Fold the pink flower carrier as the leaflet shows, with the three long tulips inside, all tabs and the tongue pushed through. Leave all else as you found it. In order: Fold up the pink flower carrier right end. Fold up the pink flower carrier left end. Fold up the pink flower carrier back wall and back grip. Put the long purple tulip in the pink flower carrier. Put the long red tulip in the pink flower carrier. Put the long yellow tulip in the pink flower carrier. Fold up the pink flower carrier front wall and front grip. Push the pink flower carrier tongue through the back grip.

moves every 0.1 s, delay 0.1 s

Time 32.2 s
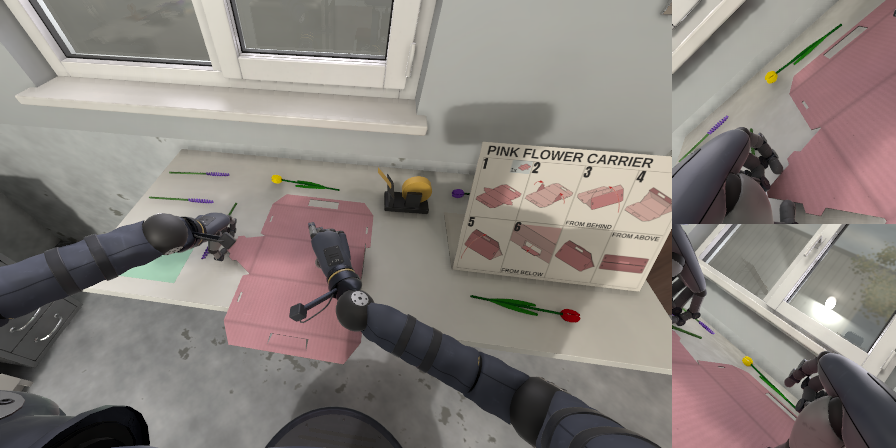C550 R488640350476571567476429567049t515504625i515592625m506544574r490540566l479539559e576625263 L432646352500600505485505401018t516476606i517432608m506456567r490460559l479461553e373581270 E508550

Rt502485497 L510487498m500500497r500499498l500499498
Lm500499498r499499499
Rt502486498 L502499500r499499499l500499499
Rt502486498 Lm500499499
hold
Rt503487497 L501501500i501504498r500499499
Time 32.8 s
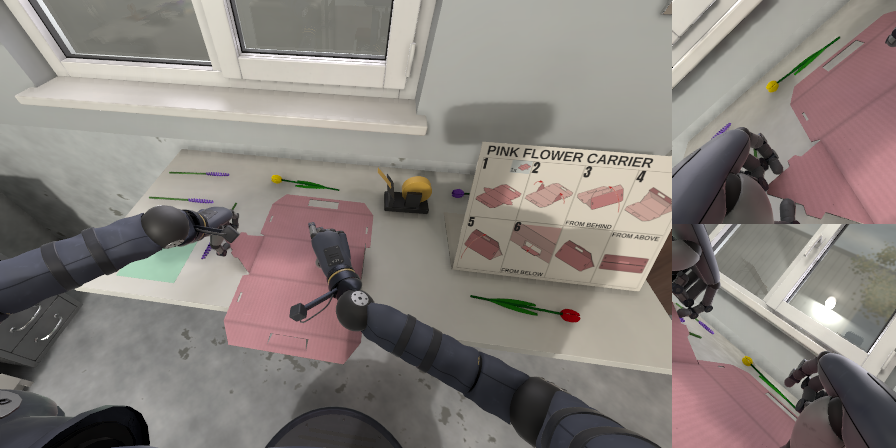C550 R488641350476571567476429566050t515503624i515592625m506544574r490540566l479539559e576625263 L435641352501600505485505401018t517476606i517432609m506455563r490459557l478459551e373580270 E508550

Rt503488497 L499506500502500500500t500499500i500502499r500499500
L497510500505500499500t500501500i500499500r500501500
Rt503490498 L497512500506500498500t500503500i500498500r500501500
Rt503490498 L495512501506500499500t500507501i499491500m500501504r500501502l500501502
Rt503489498 L494511500506500499500t499508501i499490499m500502507r500502503l501503503
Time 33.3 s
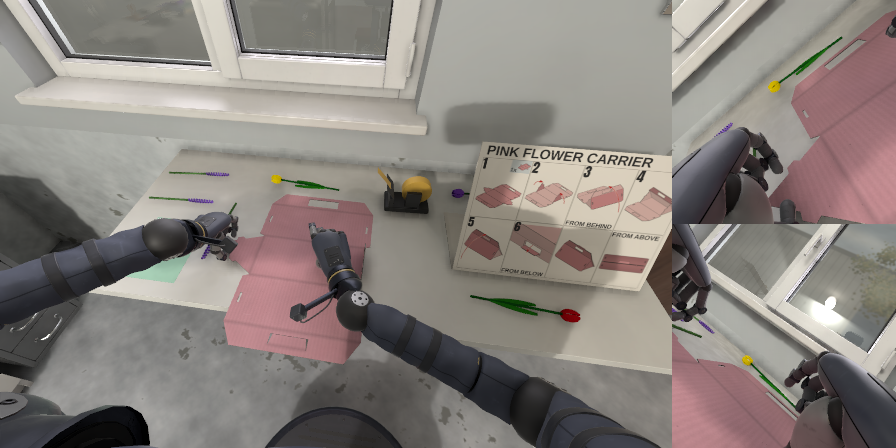C550 R488641350476571567476429566049t516504623i515592625m506544574r490540566l479539559e576625263 L434645352502599512485512402020t516477606i517430608m506455563r490459557l478459551e372581268 E508550

Rt503488498 L494511500505500499500m500502508r500501506l500502505
L495510502505500500500m500500506
L497508505504500500500t500501500m500500504l500500503
L500505510503500499500m500499503r500500502
L502502515m500500502r500500502l501500502
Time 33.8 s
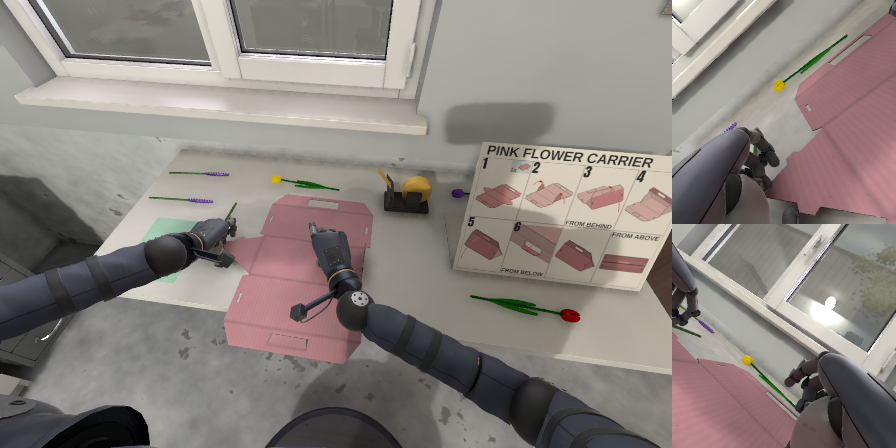C550 R488641350476570567476429566050t516503622i515592625m506544574r490540566l479539559e576625262 L431650354503598521485521403030t516484607i516421607m506457573r490460563l478461557e372583265 E508550

L505495515r500500502
L508488512r500500502
L511482507l500500501
L515478502r500499501
L519478499
